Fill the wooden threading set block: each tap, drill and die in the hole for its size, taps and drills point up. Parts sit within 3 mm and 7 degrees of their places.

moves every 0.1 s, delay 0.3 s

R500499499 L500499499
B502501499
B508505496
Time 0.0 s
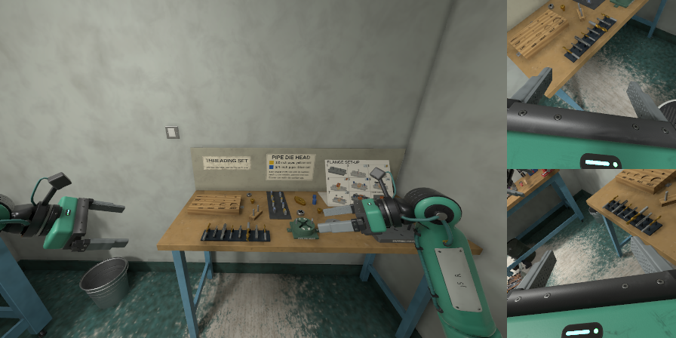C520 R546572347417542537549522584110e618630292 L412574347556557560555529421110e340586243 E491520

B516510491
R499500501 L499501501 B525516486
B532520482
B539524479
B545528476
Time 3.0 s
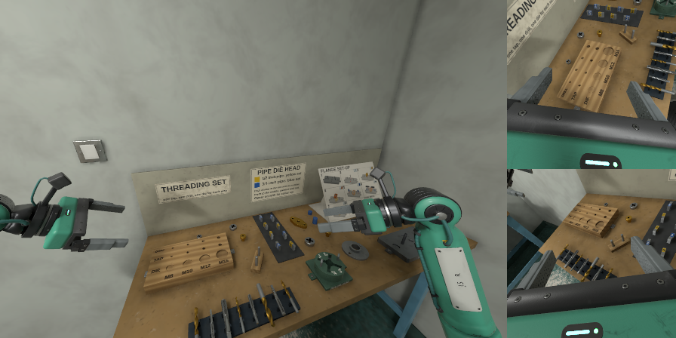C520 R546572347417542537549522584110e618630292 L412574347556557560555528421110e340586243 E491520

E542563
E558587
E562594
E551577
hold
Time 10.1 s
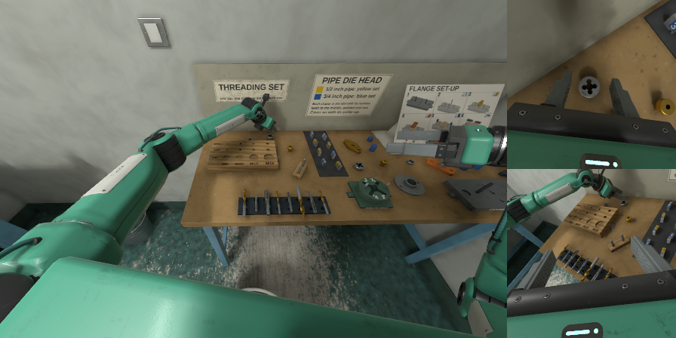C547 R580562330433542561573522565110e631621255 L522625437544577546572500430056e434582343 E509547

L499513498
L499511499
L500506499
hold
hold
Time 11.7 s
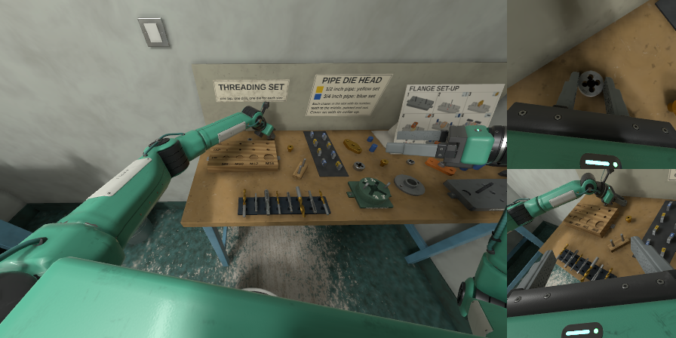C547 R580562330433542561573522565110e631621255 L522634437544577546572500430036e436586342 E509547

L483450462
L478460449
L474470442
L474473439
L474480439
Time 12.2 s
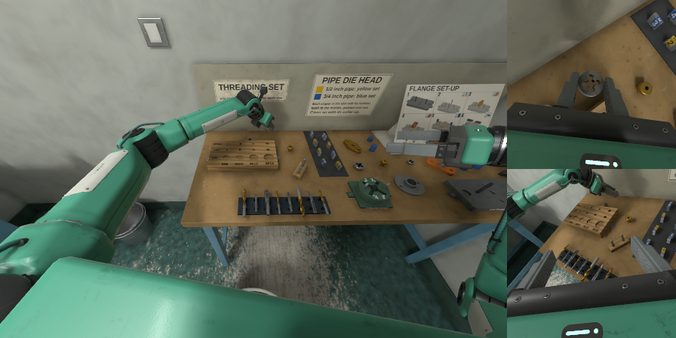C547 R580562330433542561573522565110e631621255 L517612425544577547572501431036e422578343 E509547

L475490439e458497483
L479511449e465504483
L486535466
L493545482
L497538493
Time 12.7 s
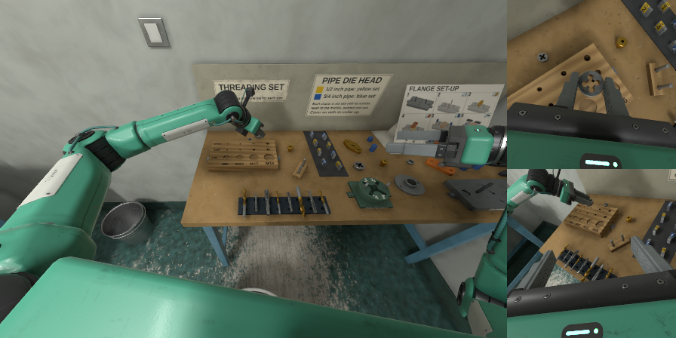C547 R580562330433542561573522565110e632621255 L504603395544577547572501431036e396575336 E509547

L499522497
hold
hold
L499499499
hold
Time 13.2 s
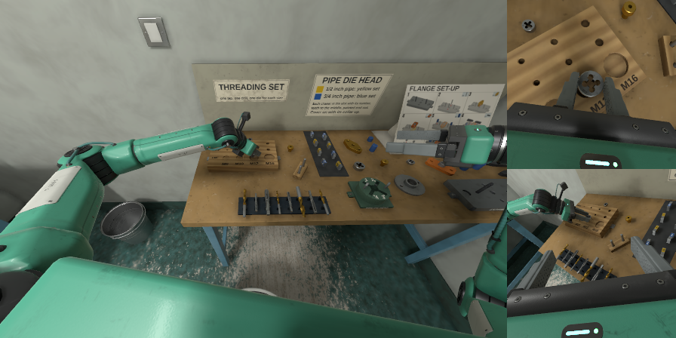C547 R580562330433542561573522565110e632621255 L501621388544577546572500431036e390583330 E509547

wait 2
L499500499
L498502500
L497503501
L497504501
L498504500
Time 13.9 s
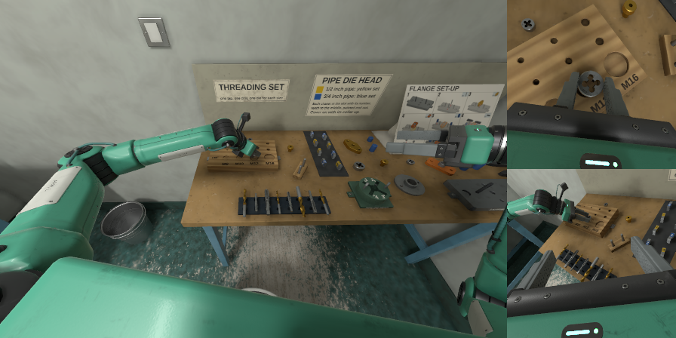C547 R580562330433542561573522565110e632621255 L501621388544577546572500431036e390583331 E509547

L499504500
L499504500
L499505499
L500505499
L500504499
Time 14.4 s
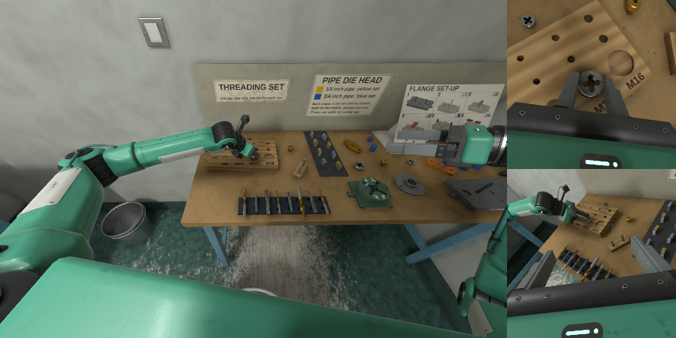C547 R580562330433542561573522565110e632621255 L500624389544577546572500431036e389584330 E509547

L499503499
hold
hold
L500499499500500500510
L500499499500500500508
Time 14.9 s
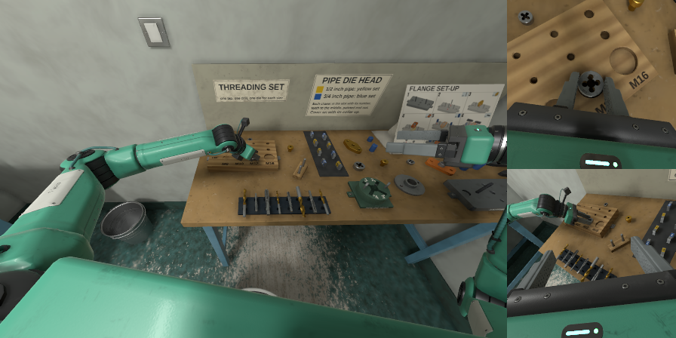C547 R580562330433542561573522565110e632621255 L500626389544577546572500431036e389586330 E509547

hold
hold
hold
L498490499
L495476499500499500500
L493467514500493500500e503483507
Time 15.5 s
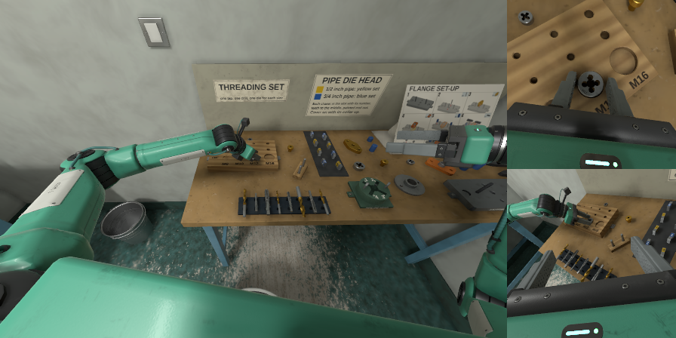C547 R580562330433542561573522565110e632621255 L500626389544577546572501431044e389586330 E509547

L493467535500486500500e515483513
L495475552499481500500e526487517
L496485560499479500500e534490519
L496493563500478500500
L496499562500477500500
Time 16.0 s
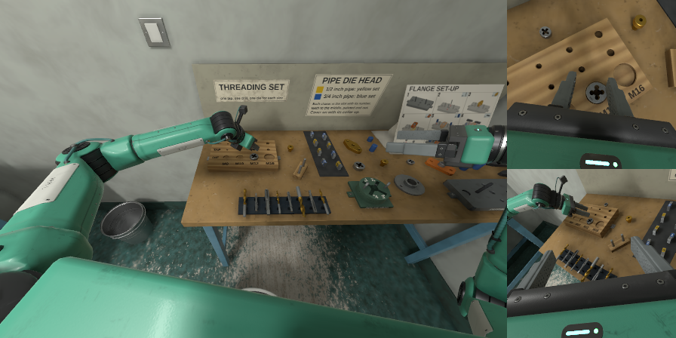C547 R580562330433542561573522565110e632621255 L498615396539577550579500438044e391580332 E509547

L497514549500479500500
L497532532500481500500
L497538515500486501500
L498530505501492500500
L499516500501497500500
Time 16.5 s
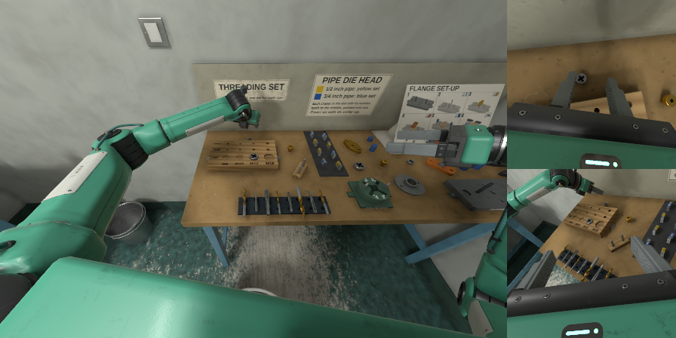C547 R580562330433542561573522565110e632620255 L496613427517578560596499473044e410577340 E509547

L499507499
hold
hold
hold
hold
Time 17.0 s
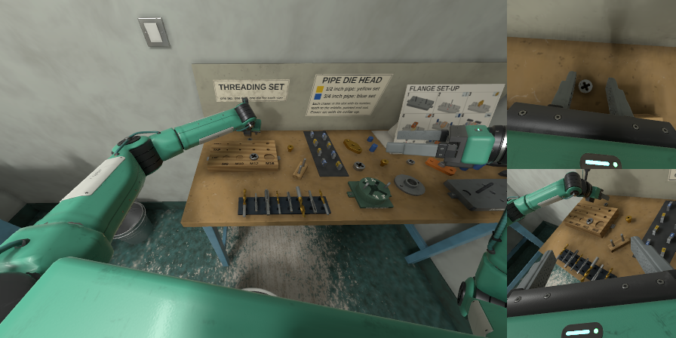C547 R580562330433542561573522565110e632621255 L496626431508578562599500487044e417583341 E509547

L497508500
L494518500
L494521500
L497518500
L499510499
hold
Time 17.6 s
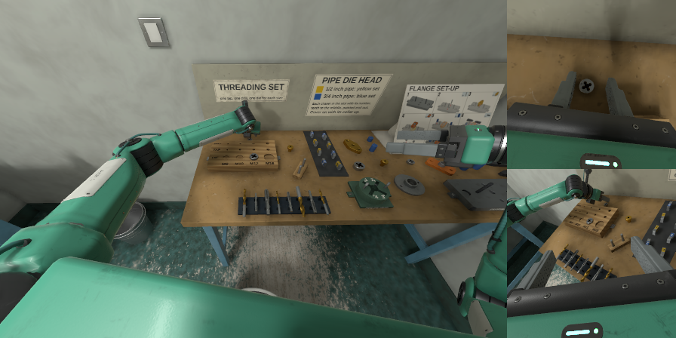C547 R580562330433542561573522565110e632621255 L495630432509578562599500486044e417585340 E509547

hold
hold
L499499499500500500460
L499499499500500500460
L500499499500500500464
hold
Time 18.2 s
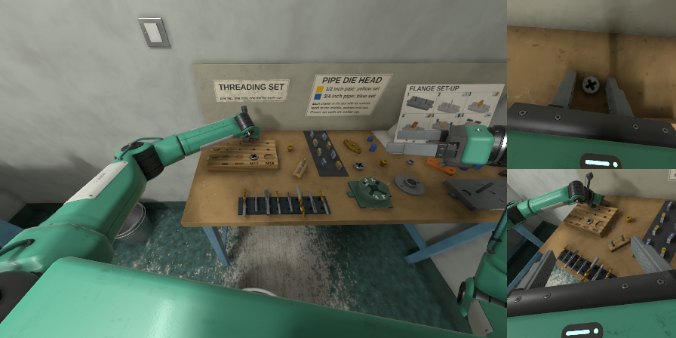C547 R580562330433542561573522565110e632621255 L494635432509578562599500486044e417587339 E509547

hold
hold
L498497499
L497486496
L494473490
L487462479500501500500
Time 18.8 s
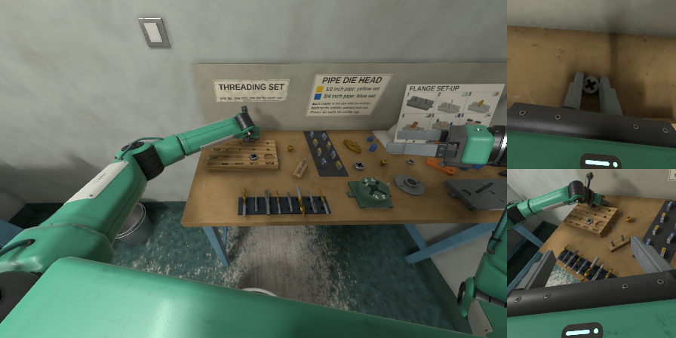C547 R580562330433542561573522565110e632621255 L494635432508578562599500486023e417587340 E509547

L479458467500502500500
L473461458500503500500e456482489
L471466454
L470470451500502500500
L470475450499503500500
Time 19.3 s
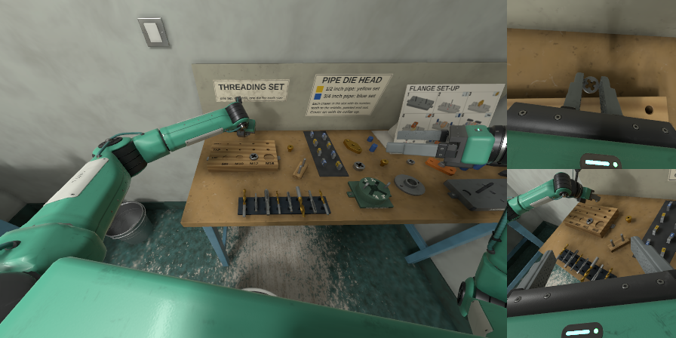C547 R580562330433542561573522565110e632621255 L488619421510578562599500484023e406582338 E509547

L471487450499503500500
L473502454499502500500
L481523468500502500500
L490539483e487514486
L496538493e495514492
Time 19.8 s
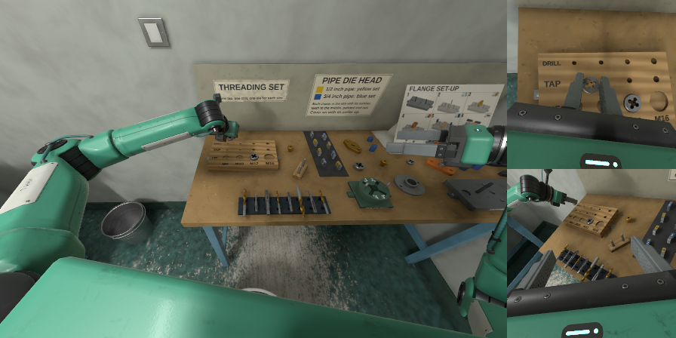C547 R580562330433542561573522565110e632621255 L473607396513578562598500480023e383576328 E509547

L498526497500501500500e499509496
L499512498
L500503498
hold
hold
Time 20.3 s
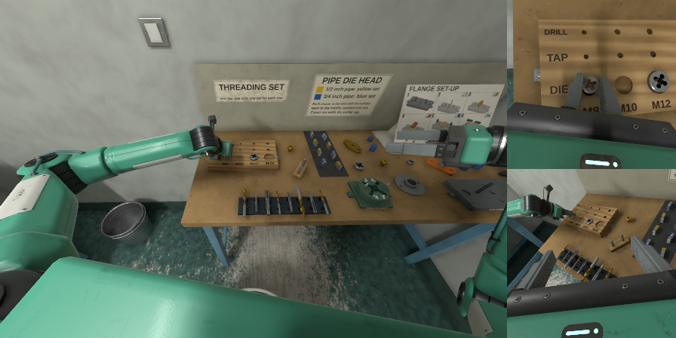C547 R580562330433542561573522565110e632621255 L469623390514578561597500478023e375581321 E509547

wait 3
L500499499
hold
hold
L500499499
hold
hold
L499500499500500501500
L499501499
L499502499499500501500
L499504499
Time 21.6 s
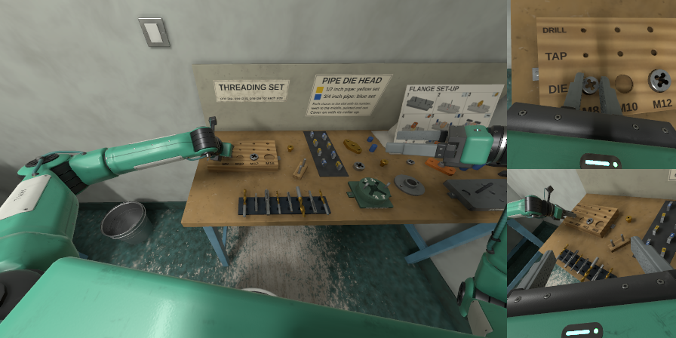C547 R580562330433542561573522565110e632621255 L469624389514578561597500478023e375582321 E509547

L499504499
L500504499
L500502499
hold
L499499499
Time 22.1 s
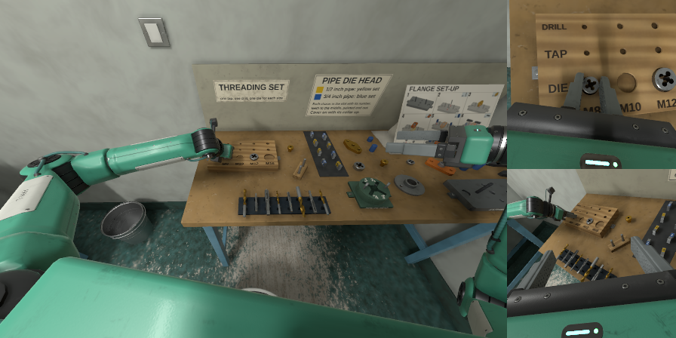C547 R580562330433542561573522565110e632621255 L469626389513579560597501478023e376582321 E509547

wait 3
L500499499501500500510
L500499499501500500508
L500499499500500500500
hold
L500491497500501501500
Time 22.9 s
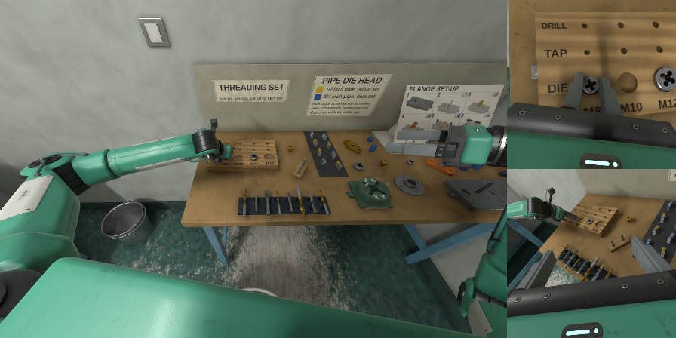C547 R580562330433542561573522565110e632621255 L469626389513578561597501478026e376583321 E509547

L501477492500503502500
L506468486501508507500
L513468482502517514500
L520474479502523519500
L524481478502525521500
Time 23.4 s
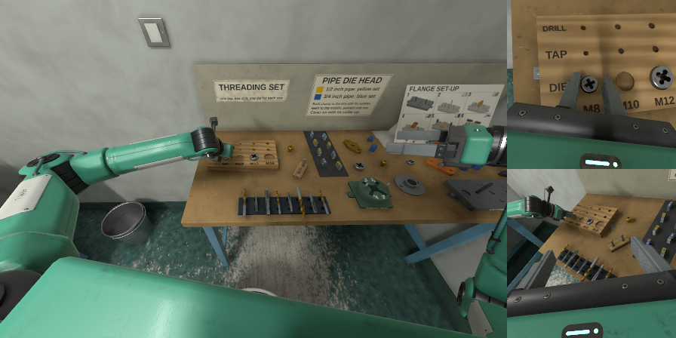C547 R580562330433542561573522565110e632621255 L469622388513578561597503476031e376581321 E509547

L526488478502525520500e523482519
L528493477502525520500
L528496477502525520500
L529499477502526520500
L530500478501526519500
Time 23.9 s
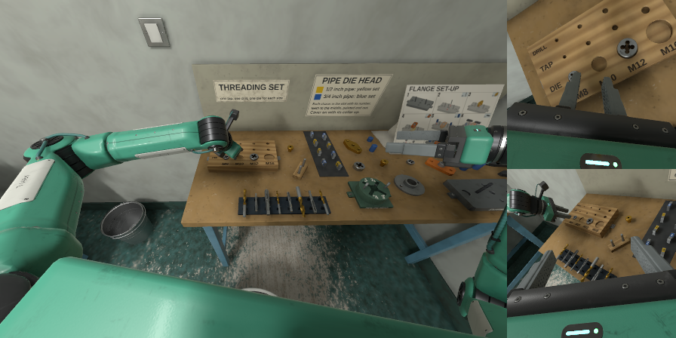C547 R580562330433542561573522565110e632621255 L480610378511580559575532442031e383572329 E509547

L530499478501526519500
L529499478501526519500
L529500478501526519500
L529500478501526519500
L529500478501526519500
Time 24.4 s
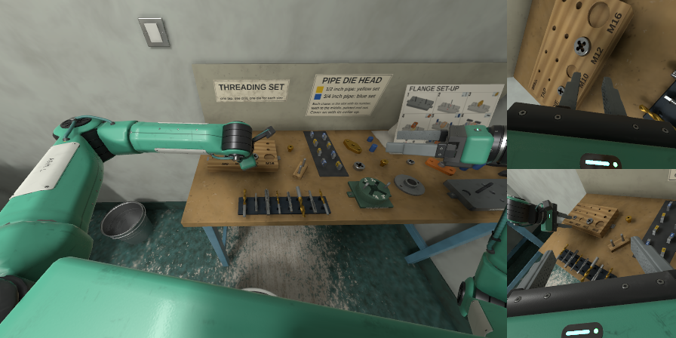C547 R580562330433542561573522565110e632621255 L495609366508582557524554419031e398565338 E509547

L529499478501526519500
L529499478500526518500
L529499478500526518500
L529500478500527518500
L528501478500527518500
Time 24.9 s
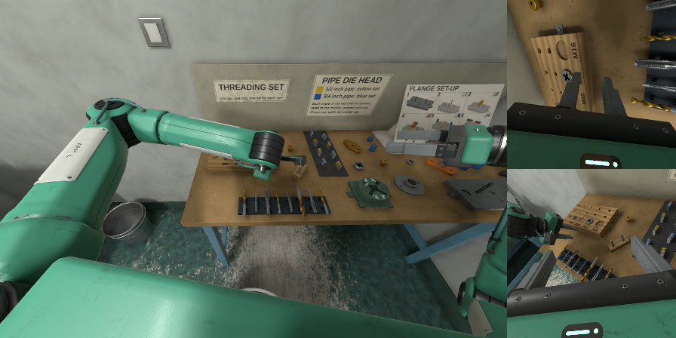C547 R580562330433542561573522565110e632621255 L511609355505583555465553423031e418557344 E509547

L528501478499527518500
L528504478499527518500
L528507478499527517500
L525512480499526516500
L520517484499524515500
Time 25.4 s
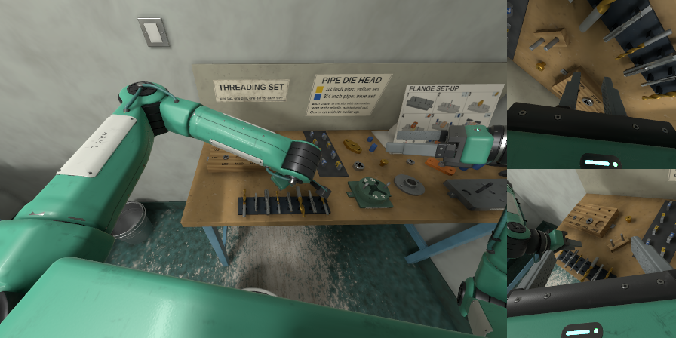C547 R580562330433542561573522565110e631621255 L527610344503585552418532453031e440549346 E509547

L513521489499520513500
L507521493500513508500
L502516496500506503500
L500507498500502501500
hold
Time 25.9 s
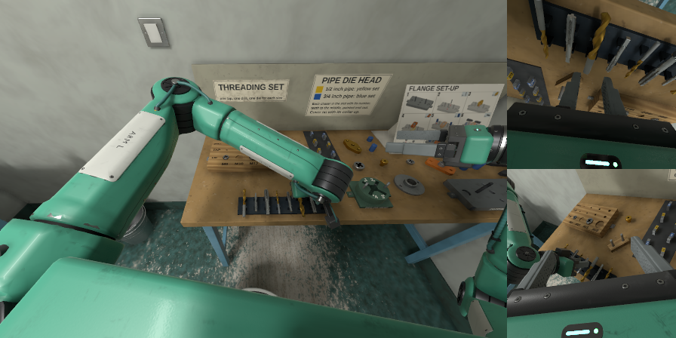C547 R580562330433542561573522565110e631620255 L539618335500587550400503494031e457547343 E509547

hold
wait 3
L498499500
hold
hold
hold
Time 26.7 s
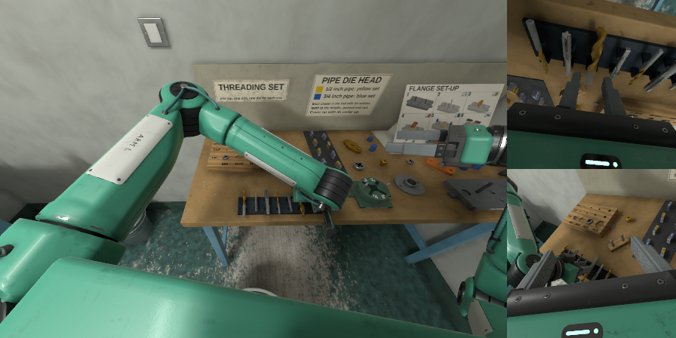C547 R580562330433542561573522565110e631621255 L540622334500586550400500500031e460548343 E509547

L499506500
L499513500
L499517500
L499516500
L499514500
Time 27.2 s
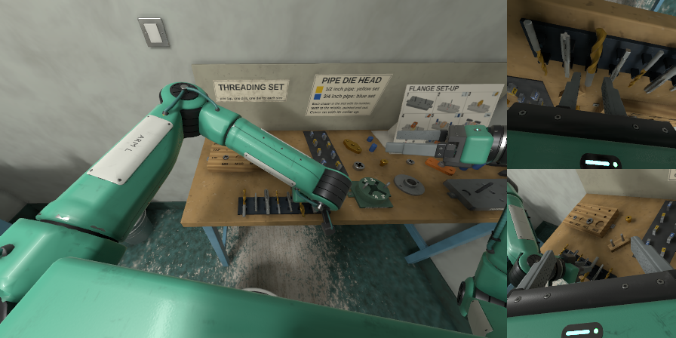C547 R580562330433542561573522565110e631621255 L540624335499586550400500500031e460549343 E509547

L499511499
L499506499
hold
L499499499
hold
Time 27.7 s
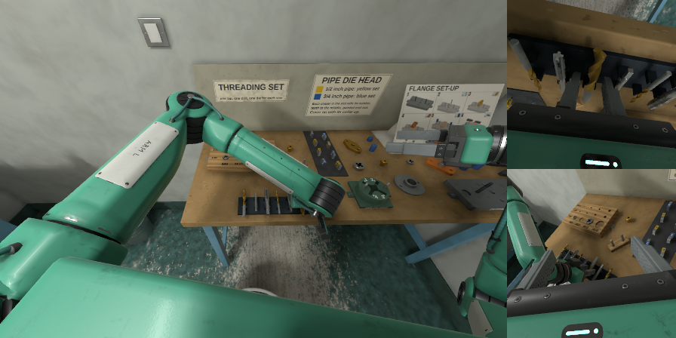C547 R580562330433542561573522565110e631621255 L540632335499586550400500500031e461554343 E509547

L499499499500499499469
hold
L499499499500500500500
hold
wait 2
L498497500
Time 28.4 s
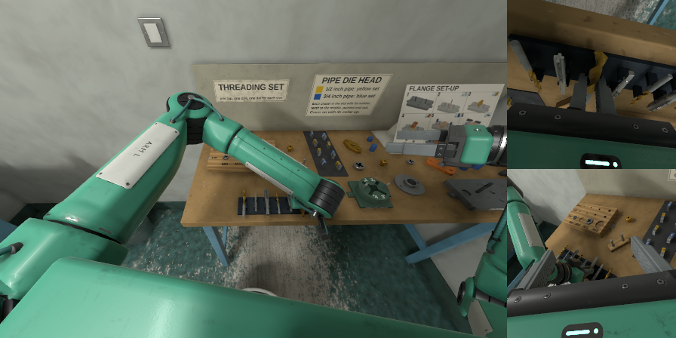C547 R580562330433542561573522565110e631621255 L540632335500586550400500499013e461554343 E509547

L498486500498498497500
L498473502496494494500
L497463506492489489500
L496459510489484484500
L493461518487481481500
L491466525487481481500
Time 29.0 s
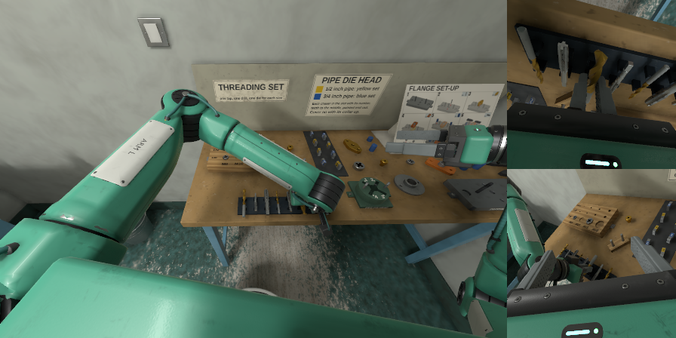C547 R580562330433542561573522565110e631620255 L540627335501588548400504495013e457552344 E509547

L489473533487481481500
L488480537487481481500
L487487540487481480500
L487491541487481480500
L487492542487481481500
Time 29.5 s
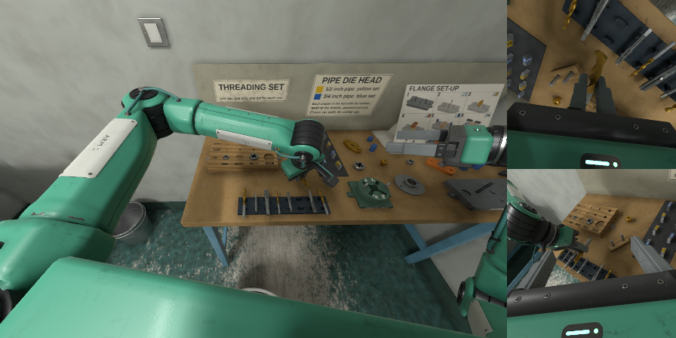C547 R580562330433542561573522565110e631621255 L537608346519594529413530460013e435553346 E509547

L487493542487481481500
L487493542487481480500
L486492542488481480500e476518492
L486492542488481481500
L486492542487481481500
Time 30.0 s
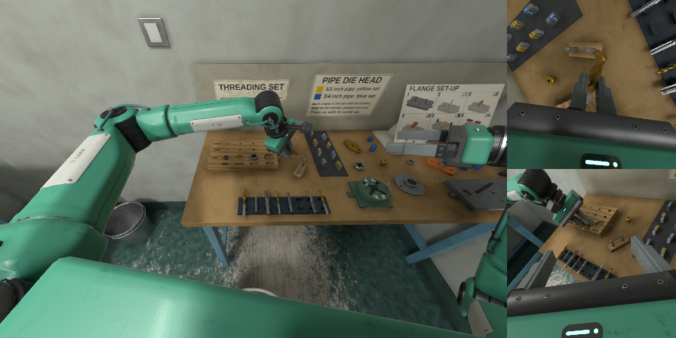C547 R580562330433542561573522565110e632621255 L531604368543588517447540426013e416564344 E509547

L486493542487481481500
L486493543487480481500
L486496543487480480500
L487501541488481480500
L488510535489482482500
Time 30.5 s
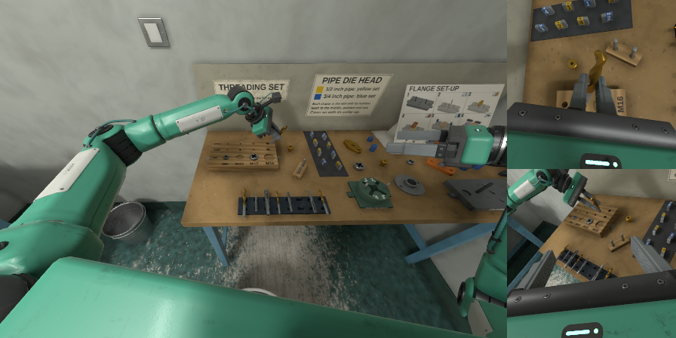C547 R580562330433542561573522565110e632621255 L524600391567573517491530405013e406574340 E509547

L491517527490485485500
L494521516493490489500
L497519507496494494500
L499511501
hold
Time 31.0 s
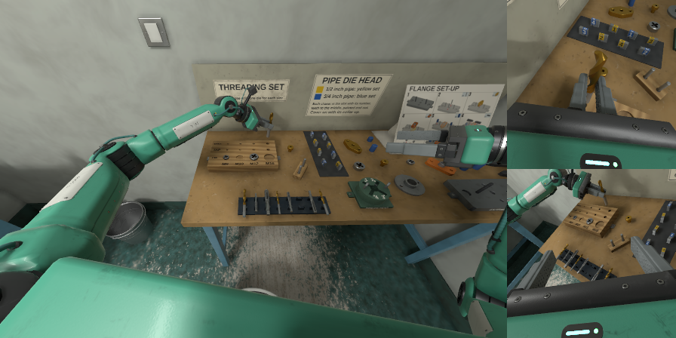C547 R580562330433542561573522565110e632621255 L518604411580553527529505404013e404586336 E509547

L500499498500500500500
hold
hold
hold
hold
L500498498
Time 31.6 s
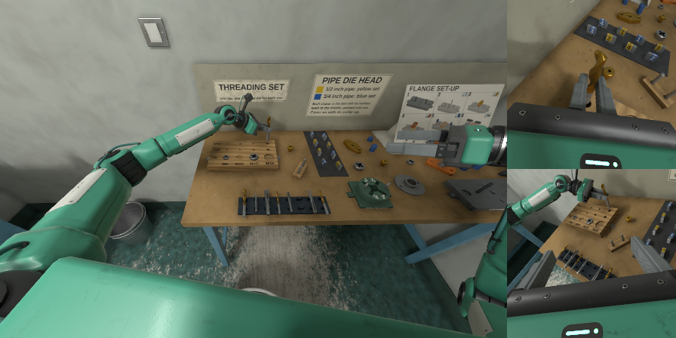C547 R580562330433542561573522565110e632621255 L518609414582550530534500406013e404590335 E509547

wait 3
L500500498
L500502496
L500503495
L500504496
L500504497
L499504498
L499503499
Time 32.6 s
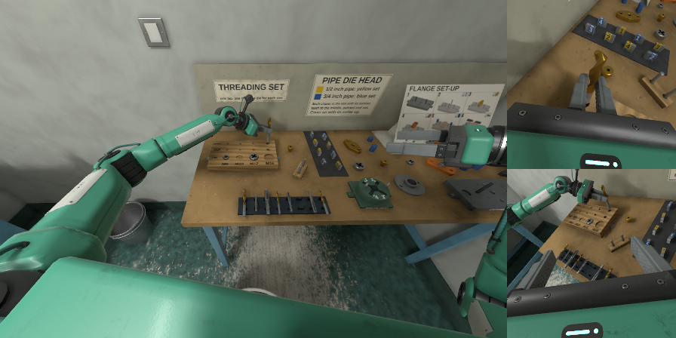C547 R580562330433542561573522565110e632621255 L518610412582550530534500406013e404590334 E509547

L499504500
L499504499
L499504499
L500505498500500501500
L500506498
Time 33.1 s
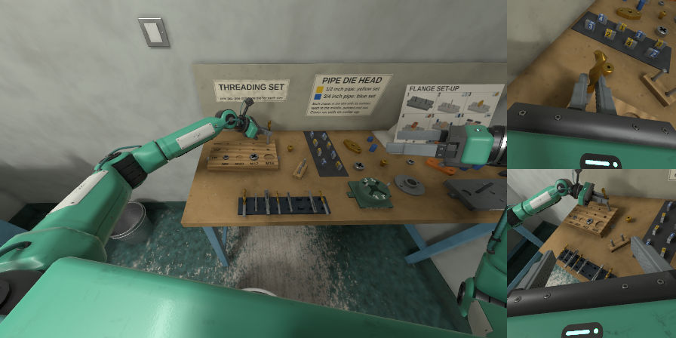C547 R580562330433542561573522565110e632621255 L518613412582550530534500406013e404592334 E509547

L500504498
L500504498
L499504498
L499504498
L499504498
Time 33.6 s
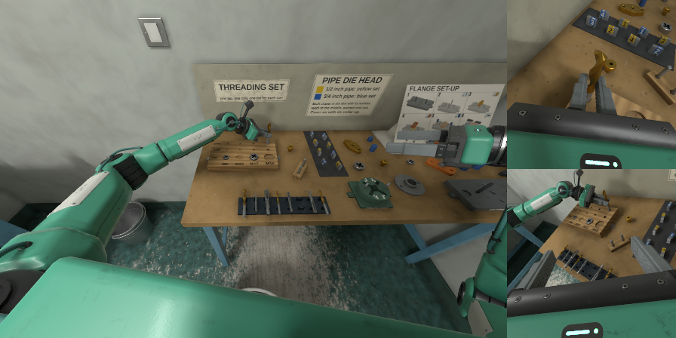C547 R580562330433542561573522565110e632621255 L518616412581550530535500406013e404593334 E509547

L500504498
L500504498
L499504498
hold
hold
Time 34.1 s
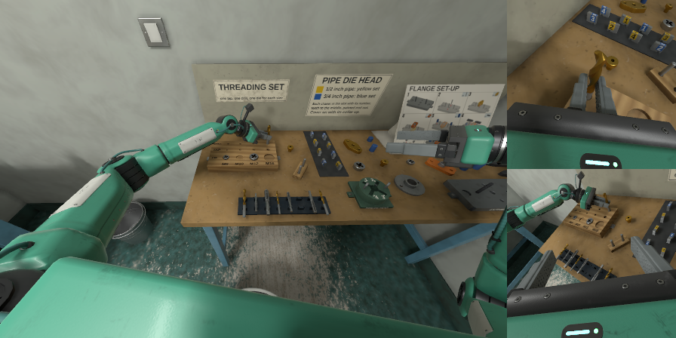C547 R580562330433542561573522565110e632621255 L518619412581550530535501406013e404594333 E509547

hold
L500499498500500500512
hold
hold
hold
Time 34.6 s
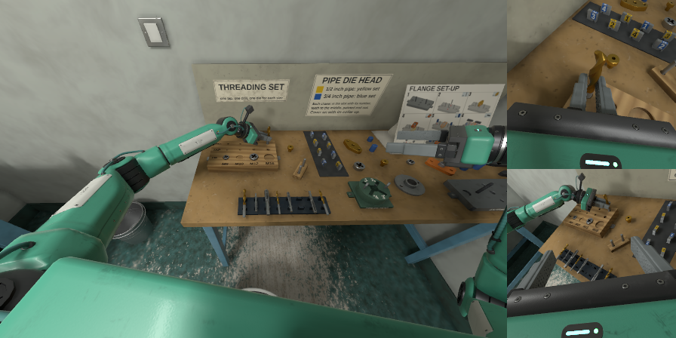C547 R580562330433542561573522565110e632621255 L518620412581550530535500406013e404595333 E509547

L493495496499500500500
L482488488498499501500
L474483477493496504500
L472483465485491510500
L476485457480487514500
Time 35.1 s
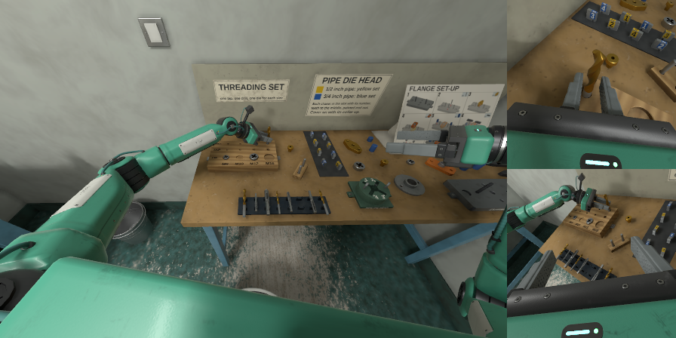C547 R580562330433542561573522565110e631621255 L517620411581550530535500406025e403595333 E509547

L482489453478485516500
L486493451477484516500
L488494450476484516500
L488494449476484516500e505475508
L488494448476485517500
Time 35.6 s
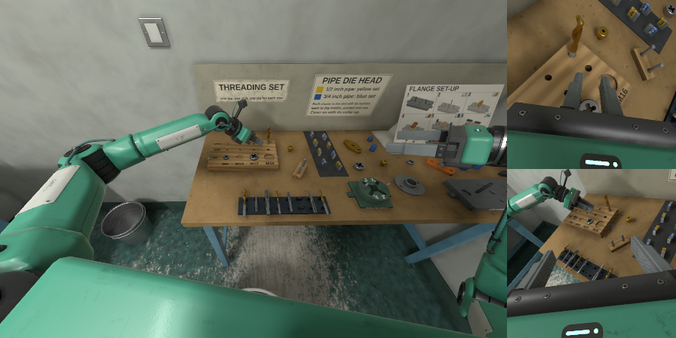C547 R580562330433542561573522565110e632621255 L505613394565571527552484416025e390581331 E509547

L488493448476485517500
L489493449476485516500
L489493449476485516500
L489494448476485516500
L489498448476485516500
